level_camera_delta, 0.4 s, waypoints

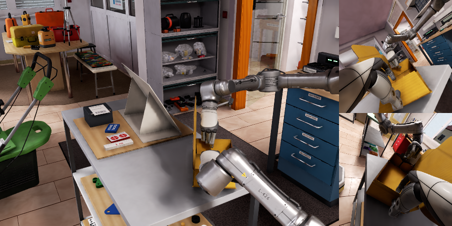R 158 648 1170, -1 100 0, -19 0 -98, 1, tips 18 37 120, 20 61 121, 7 48 68, -11 46 60. L 136 619 928, 6 85 52, -1 53 -85, 18, tips 16 -27 122, 17 -75 124, 7 -47 80, -11 -43 72. Base. Camera 692, -1 39 92, 100 2 0

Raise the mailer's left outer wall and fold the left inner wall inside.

R502507499500500499499t502525490i504481486m500500500r500500500 L500507521502500500495t500497501i501505499m500500500r500500499 B500500500
